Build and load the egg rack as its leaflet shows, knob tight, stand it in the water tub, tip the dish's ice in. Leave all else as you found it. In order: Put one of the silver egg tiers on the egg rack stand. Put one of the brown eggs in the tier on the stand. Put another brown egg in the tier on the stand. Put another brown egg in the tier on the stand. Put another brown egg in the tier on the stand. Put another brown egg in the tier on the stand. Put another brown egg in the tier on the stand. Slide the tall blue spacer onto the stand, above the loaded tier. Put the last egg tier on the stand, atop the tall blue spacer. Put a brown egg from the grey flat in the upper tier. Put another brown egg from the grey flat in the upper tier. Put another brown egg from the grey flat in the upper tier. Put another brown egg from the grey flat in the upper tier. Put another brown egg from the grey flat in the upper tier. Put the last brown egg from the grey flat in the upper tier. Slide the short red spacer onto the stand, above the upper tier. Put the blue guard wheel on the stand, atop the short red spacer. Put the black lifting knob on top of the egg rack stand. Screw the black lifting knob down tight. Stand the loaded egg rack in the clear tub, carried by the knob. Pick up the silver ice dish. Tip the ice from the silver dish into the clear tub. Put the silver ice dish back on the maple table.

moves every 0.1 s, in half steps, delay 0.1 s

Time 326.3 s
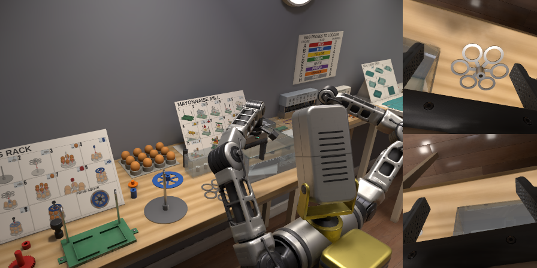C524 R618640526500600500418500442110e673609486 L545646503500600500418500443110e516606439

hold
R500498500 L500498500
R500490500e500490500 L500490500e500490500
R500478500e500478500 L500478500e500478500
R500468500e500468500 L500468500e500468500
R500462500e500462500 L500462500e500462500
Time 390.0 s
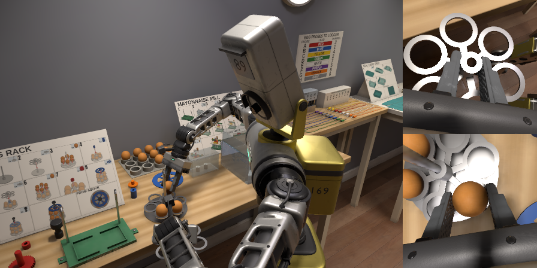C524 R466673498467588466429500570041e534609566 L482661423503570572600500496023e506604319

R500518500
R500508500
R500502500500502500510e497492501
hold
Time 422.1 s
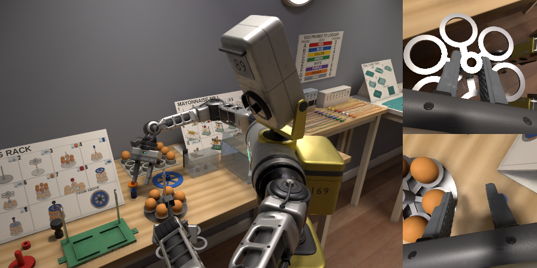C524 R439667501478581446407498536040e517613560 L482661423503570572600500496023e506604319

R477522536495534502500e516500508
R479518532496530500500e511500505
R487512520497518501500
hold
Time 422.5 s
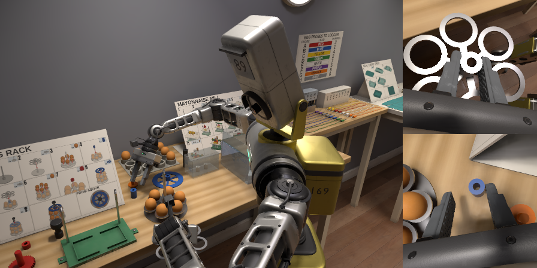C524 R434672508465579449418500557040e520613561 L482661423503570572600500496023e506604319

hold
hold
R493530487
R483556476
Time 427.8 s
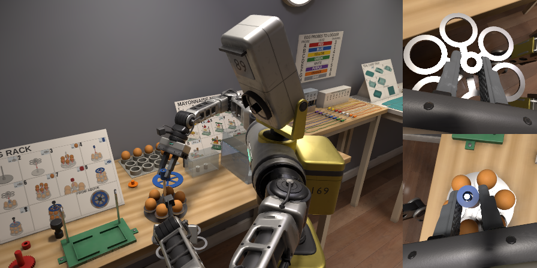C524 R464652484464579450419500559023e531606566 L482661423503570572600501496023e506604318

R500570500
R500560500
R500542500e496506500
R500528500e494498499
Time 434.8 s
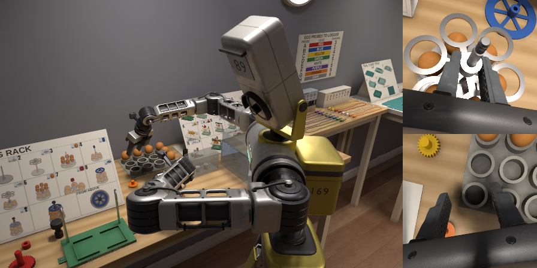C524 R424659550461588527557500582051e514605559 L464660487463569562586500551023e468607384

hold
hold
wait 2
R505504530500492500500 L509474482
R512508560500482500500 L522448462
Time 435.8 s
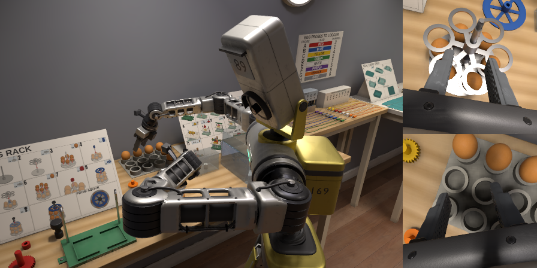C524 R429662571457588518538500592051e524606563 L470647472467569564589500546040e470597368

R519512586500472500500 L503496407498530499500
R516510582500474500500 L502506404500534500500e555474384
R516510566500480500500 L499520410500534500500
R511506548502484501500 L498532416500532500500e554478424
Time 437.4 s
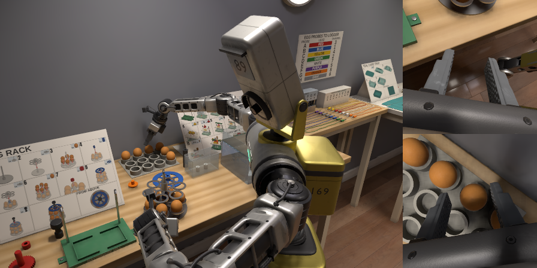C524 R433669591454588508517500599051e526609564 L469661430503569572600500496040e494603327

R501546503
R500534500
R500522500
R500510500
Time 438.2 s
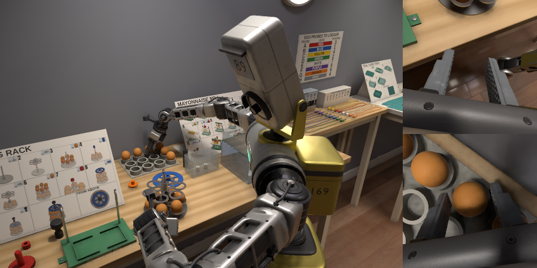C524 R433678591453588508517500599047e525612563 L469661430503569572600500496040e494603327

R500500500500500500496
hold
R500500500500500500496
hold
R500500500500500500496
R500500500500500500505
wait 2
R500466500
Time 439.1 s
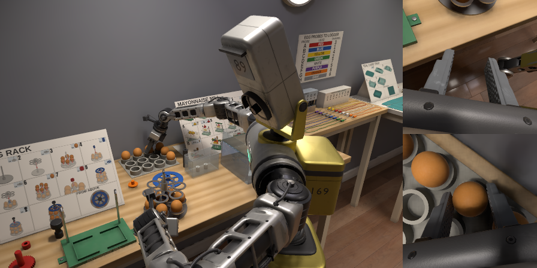C524 R433678591453588508517500599042e525612563 L469661430503569572600500496040e494603327

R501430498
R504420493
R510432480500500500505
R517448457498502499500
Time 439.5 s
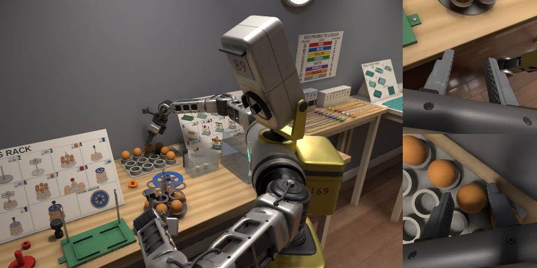C524 R434664590453588508517500599043e529607565 L469661430503569572600500496040e494603327

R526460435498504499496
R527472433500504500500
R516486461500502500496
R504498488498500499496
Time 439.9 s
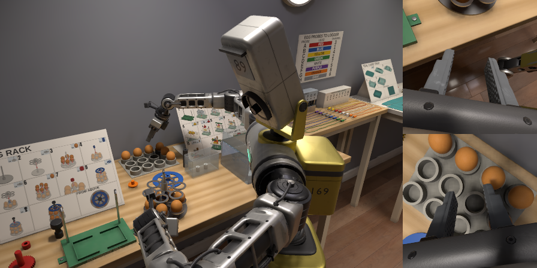C524 R439656578453588509519500598033e536605567 L469661430503569572600500496040e494603327

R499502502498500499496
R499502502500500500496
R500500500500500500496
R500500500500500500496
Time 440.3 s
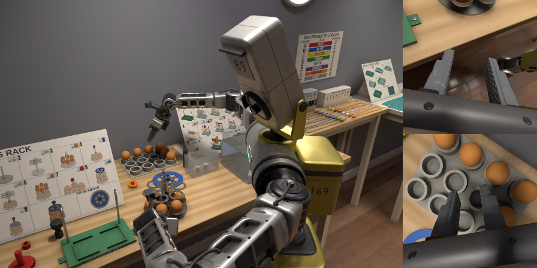C524 R439656578454588509519500598025e536605567 L469661430503569572600500496040e494603327

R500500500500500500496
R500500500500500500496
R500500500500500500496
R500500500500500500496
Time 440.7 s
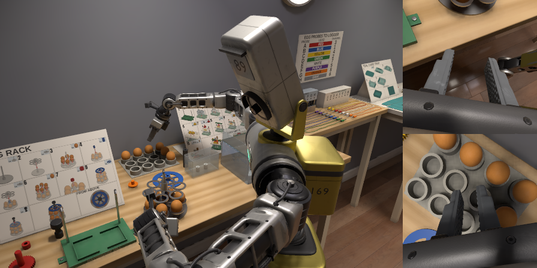C524 R439656578454588509520500598017e536605567 L469661430503569572600500496040e494603327

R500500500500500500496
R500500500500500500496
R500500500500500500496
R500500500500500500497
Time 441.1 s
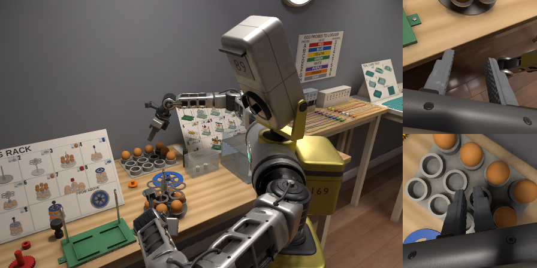C524 R439656578454588509520500598008e536605567 L469661430503569572600500496040e494603327

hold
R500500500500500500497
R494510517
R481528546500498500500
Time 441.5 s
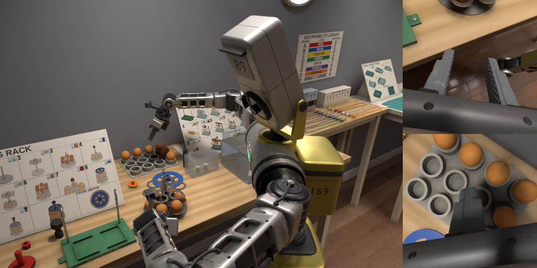C524 R439656578454588509519500598000e536605567 L469661430503569572600500496040e494603327

R474540561500496500540
R474538559500496500540
R483526543500498500536
R492510521502498501500
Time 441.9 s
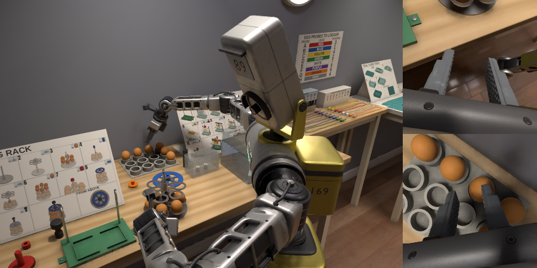C524 R434664590454588507517501599050e527608564 L469661431503569572600500496040e494603327

hold
hold
R502500501
hold
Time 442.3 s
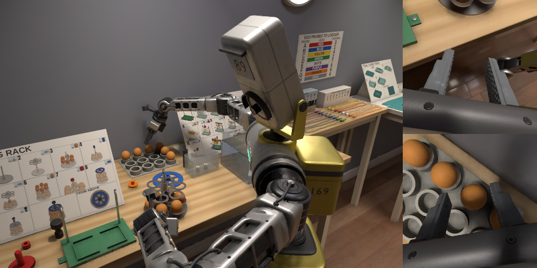C524 R433664592453588508517500599051e527608564 L469661430503569572600500496040e494603327

hold
hold
R500522500
R500544500
R498552499
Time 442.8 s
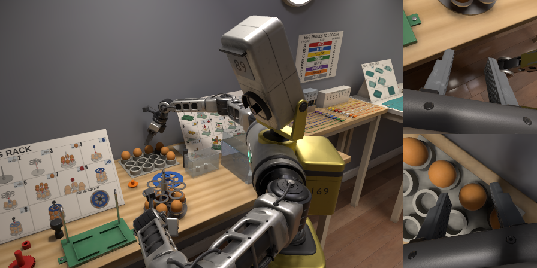C524 R433669591453588508516500599051e526610564 L469661430503569572600500496040e494603327

R500546500
R500534500
R500524500
hold
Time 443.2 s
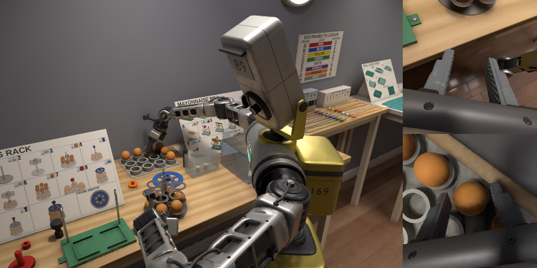C524 R433677592453588508517500599051e525612563 L469661430503569572600500496040e494603327

hold
hold
R500500500500500500496
hold
R500500500500500500496
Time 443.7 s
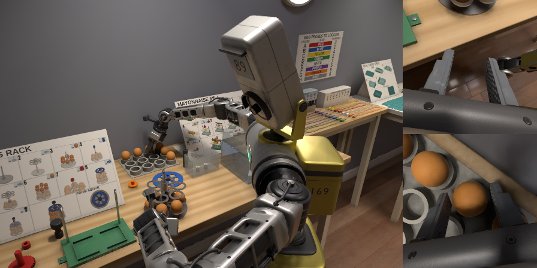C524 R433677591453588508517500599047e525612563 L469661430503569572600500496040e494603327

R500500500500500500496
hold
R500500500500500500496
hold
R500500500500500500496
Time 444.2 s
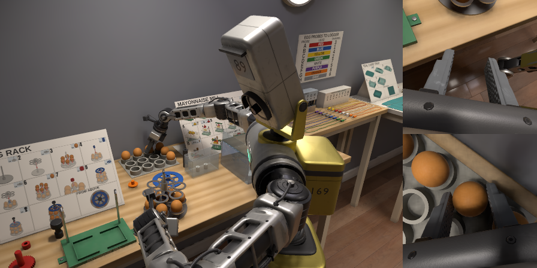C524 R433677591453588508517500599041e525612563 L469661430503569572600500496040e494603327

R500500500500500500496
R500500500500500500505
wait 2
R500466500
R501430498
R504420493500502500500
R508430479
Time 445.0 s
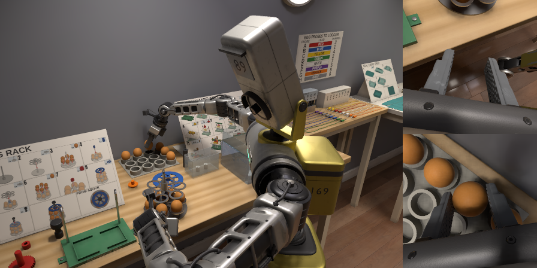C524 R434666591453588508517500599041e527609564 L469661430503569572600500496040e494603327

R517446457500502500500
R526460435500504500500
R535466419498504499500
R537468409498504499500
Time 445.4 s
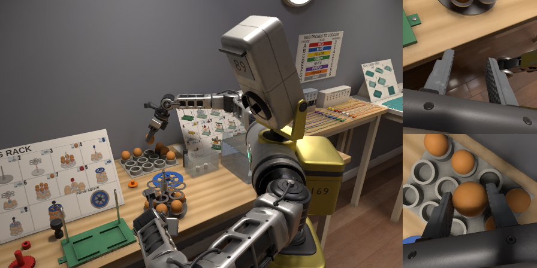C524 R439656578454588509520500598041e536605567 L469661430503569572600500496040e494603327

R538468407500506500500
R536468408500506500500
R537470406498506499500
R537472405
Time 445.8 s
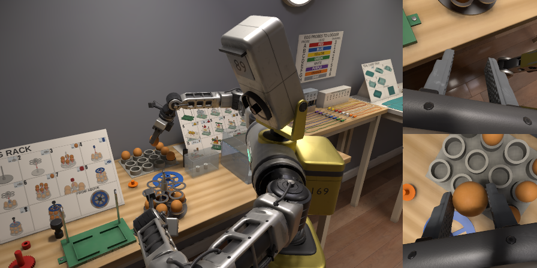C524 R447649558454588512524500597041e543604568 L469661430503569572600500496040e494603327

R537474405499504497500
R537474405498506499500
R536476404498506499500e481490497 Le498500499
R536478404498504499500
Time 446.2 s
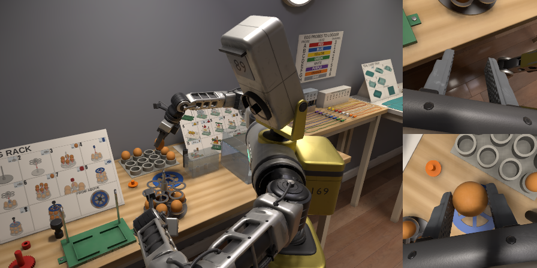C524 R456643537454588513528500596041e541603568 L469661431503569572600500496040e494603327

R536478404501504498500
R536478404501506498500
R535478401498506499500e435484482 Le498500499
R537478402498504499500e426476473
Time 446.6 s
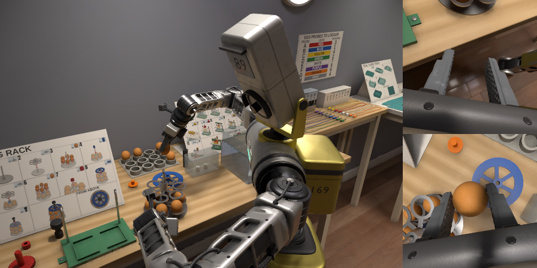C524 R464638516455588515532500595041e530601565 L469661430503569572600500496040e494603327

R536478404501504498500
R536480404501506498500
R534490403498506499500
R531504404498506499500e407468432
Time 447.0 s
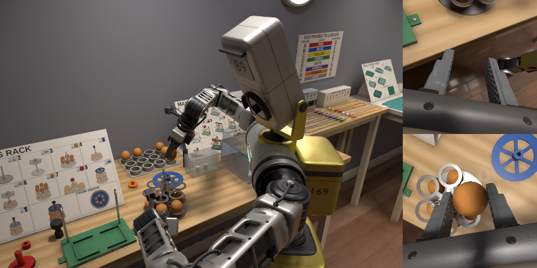C524 R471634495456588517536500593041e510595556 L469661430503569572600500496040e494603327

R524530413498506499500e418466427
R516554425500506500500e430470426
R508560445500504500500e447494441
R501552467498504499500e465514462
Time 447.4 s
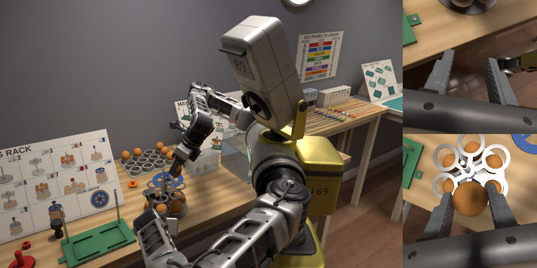C524 R475644479457588519540499592041e494590540 L469661430503569572600500496040e494603327

R501532485
hold
hold
R500500500
R500504500
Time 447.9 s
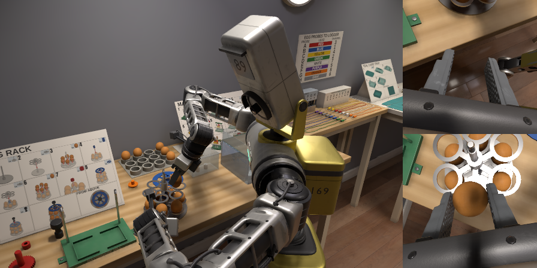C524 R475648477457588519541500591041e492592538 L469661430503569572600500496040e494603327

R499524502
R501544503
R501548503
R502542501500498500500
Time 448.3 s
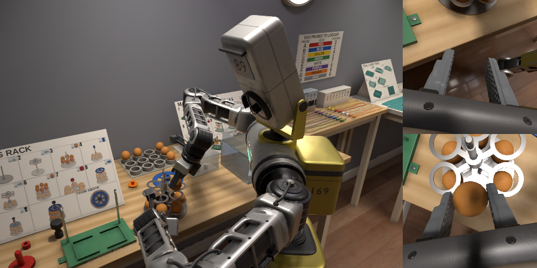C524 R475654477457588519541500591041e491597538 L469661430503569572600500496040e494603327

R500530500
R500518500
R500508500
R500502500500500500510
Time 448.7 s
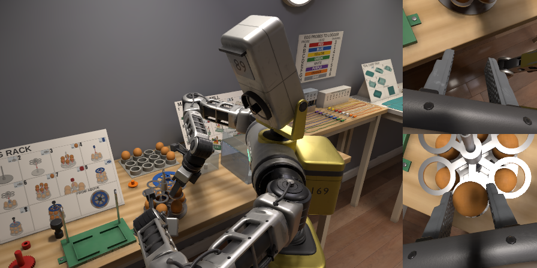C524 R475660477457588519540500592041e491600538 L469661430503569572600500496040e494603327

R500500500
hold
hold
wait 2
R500466500
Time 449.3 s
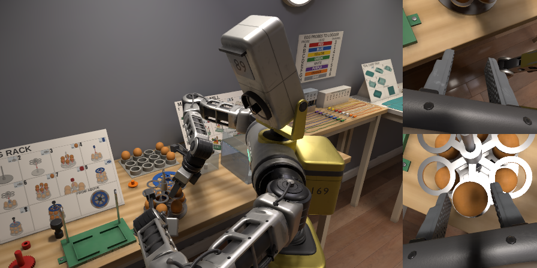C524 R475660477457588519540500592051e491600538 L469661430503569572600500496040e494603327

R499436502
R489436508e515456510
R475452519
R451466534500498500500
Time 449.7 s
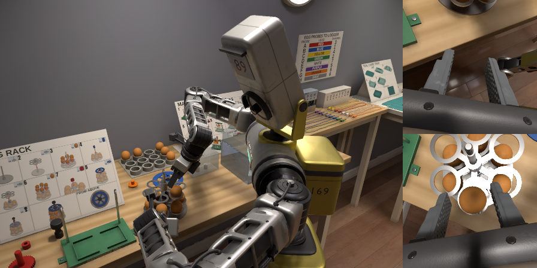C524 R473648479457588519540500592051e494592541 L469661430503569572600500496040e494603327

R433478549500496500500
R425488563500496500500
R427494573
R438502583501496503500
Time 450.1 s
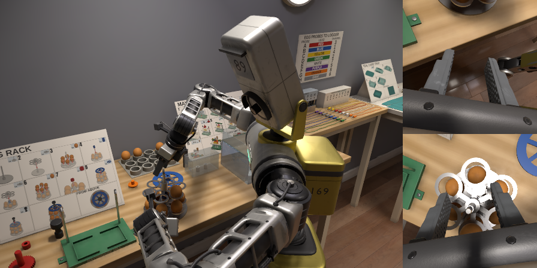C524 R457644492457589517538500593051e504594551 L469661430503569572600500496040e494603327

R447510590501494503500
R456518594500496500500
R463522595500496500500e555510533
R465522595
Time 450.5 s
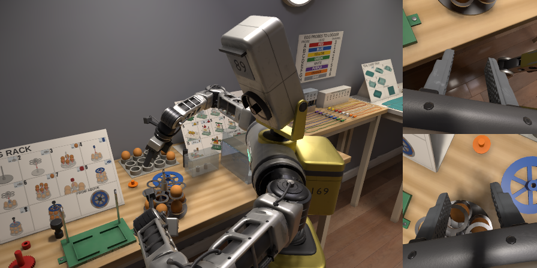C524 R447648512456589516534500594051e517597560 L469661430503569572600500496040e494603327

R465520595501496503500
R465522595500496500500
R464522596500496500500
R463522595500496500500
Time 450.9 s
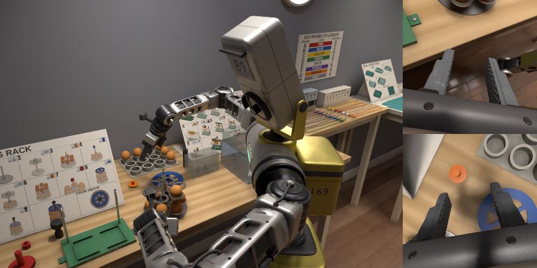C524 R439653533456588515532500595051e525600564 L469661430503569572600500496040e494603327

R464522596500496500500
R465522595502496501500
R465522595502496501500
R463520594e488502494
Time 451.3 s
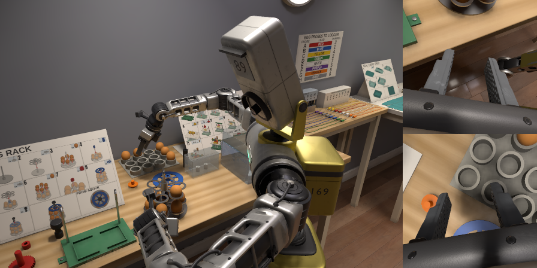C524 R431658555455589514529500596051e526603564 L469661430503569572600500496040e494603327

R463522594499496502500e481502493
R463520594
R464522592502496501500
R470518577502496501500
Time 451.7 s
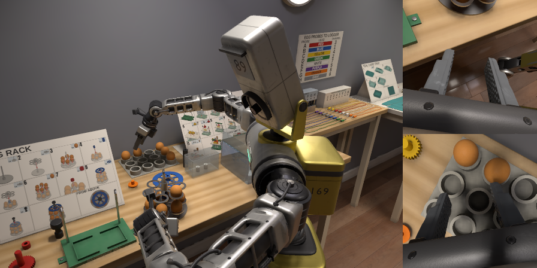C524 R424663575455588512526500597051e520604562 L469661430503569572600500496040e494603327

R477514558
R487506529
hold
R498498499500500500500
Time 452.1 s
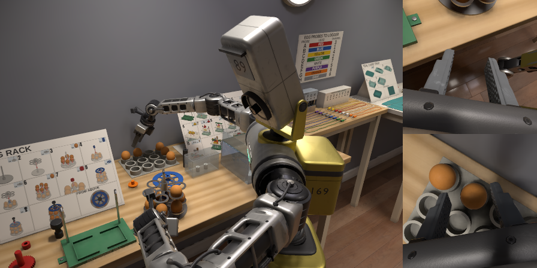C524 R421665583454588512525500597051e515606559 L469661430503569572600500496040e494603327

hold
hold
R500524500
R500546500
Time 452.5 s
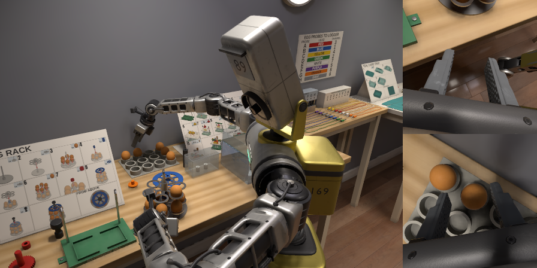C524 R421666583454588512525500597051e515607559 L469661430503569572600500496040e494603327

R499552502
R499544502
R502534501
R500524500
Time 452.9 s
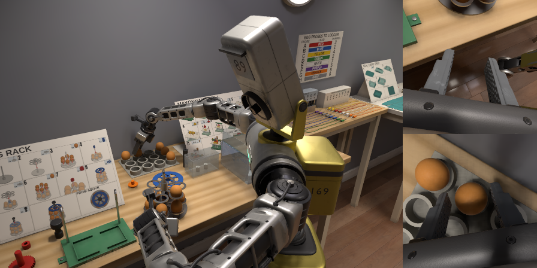C524 R421676584454588512525500597051e513611558 L469661430503569572600500496040e494603327

hold
hold
hold
R502500501500500500496
hold
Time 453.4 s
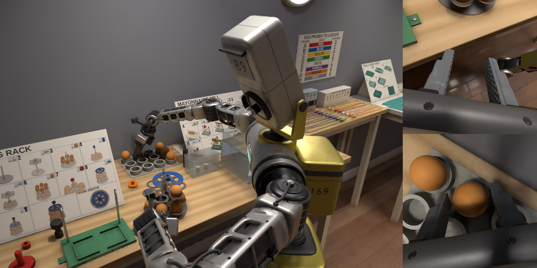C524 R420677584455588512525500597051e513611557 L469661430503569572600500496040e494603327

R500500500500500500496
hold
R500500500500500500496
hold
hold
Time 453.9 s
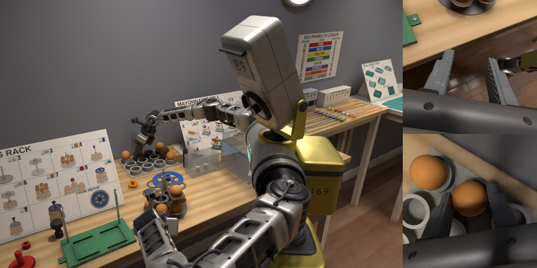C524 R421677584454588512525500597041e513611557 L469661430503569572600500496040e494603327

R500500500500500500496
R500500500500500500496
R500500500500500500505
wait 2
R500462500
R501426498
R504418488
R507430477
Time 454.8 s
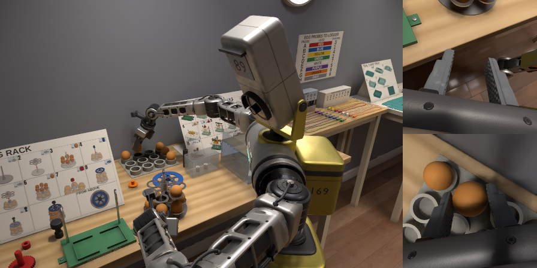C524 R421665583454588512525500597041e515607559 L469661430503569572600500496040e494603327

R515444449
R523456424
R529462412500502500500e533478515
R530464405e524478510
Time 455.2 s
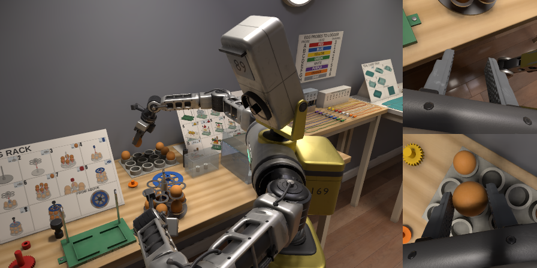C524 R425655568454588512526500597041e523602563 L469661430503569572600500496040e494603327

R529468398498502499500
R530472396
R527478395500502500500
R525486394
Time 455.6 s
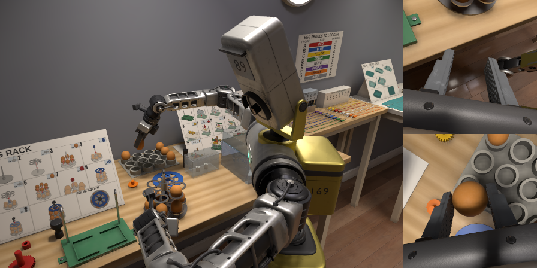C524 R432648546454588513527500596041e525599564 L469661431503569572600500496040e494603327

R523492393499502497500
R523496393
R521500392500502500500e459486479
R521502392e453482474
